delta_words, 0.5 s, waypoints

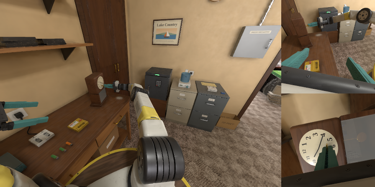R -362 433 918, -99 0 14, 1 100 3, 4. L -464 295 349, 43 47 77, 77 25 -59, 110. Camera 628, 0 50 87, 100 0 0

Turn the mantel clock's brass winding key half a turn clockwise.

R near 1 tipnear 3 open 15 L right 0 tipaway 0
